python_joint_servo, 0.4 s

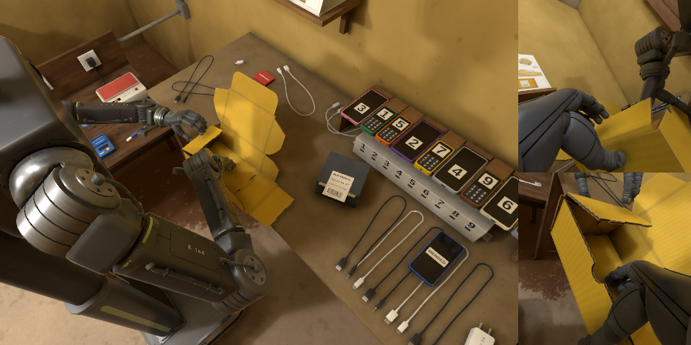R joints 25 35 -72 118 16 -67 40, 337 -30 871, -11 -6 -99, 79 60 -12, 81, tips 13 -7 103, 18 89 104, 3 90 105, -10 90 102, -23 88 86. L joints -13 39 -23 100 -36 42 74, 364 105 933, 25 -79 -56, -42 44 -79, 49, tips 12 -7 104, 18 -69 106, 3 -70 105, -11 -70 102, -23 -71 92. Torso joints 851. Base. Camera 167 -533 1668, 29 46 -84, 77 -64 -9
right.servo_j([0.430, 0.607, -1.254, 2.064, 0.284, -1.178, 0.691])
right.gripper.move(0.081)
right.move_thumb(0.013, -0.007, 0.103)
right.move_index(0.018, 0.089, 0.104)
right.move_middle(0.003, 0.090, 0.105)
right.move_ring(-0.010, 0.090, 0.102)
right.move_little(-0.023, 0.088, 0.086)
left.servo_j([-0.219, 0.684, -0.408, 1.744, -0.624, 0.728, 1.283])
left.gripper.move(0.049)
left.move_thumb(0.012, -0.007, 0.104)
left.move_index(0.018, -0.069, 0.106)
left.move_middle(0.003, -0.070, 0.105)
left.move_ring(-0.011, -0.070, 0.102)
left.move_little(-0.023, -0.071, 0.092)
torso.move(0.851)
base.move(0.000, 0.000, 0.000)

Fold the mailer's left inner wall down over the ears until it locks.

right.servo_j([0.429, 0.607, -1.253, 2.066, 0.282, -1.178, 0.691])
right.gripper.move(0.080)
right.move_middle(0.008, 0.088, 0.109)
right.move_ring(-0.010, 0.091, 0.102)
left.servo_j([-0.218, 0.684, -0.409, 1.745, -0.624, 0.727, 1.285])
left.gripper.move(0.045)
left.move_thumb(0.012, -0.012, 0.104)
left.move_little(-0.024, -0.072, 0.092)
torso.move(0.849)
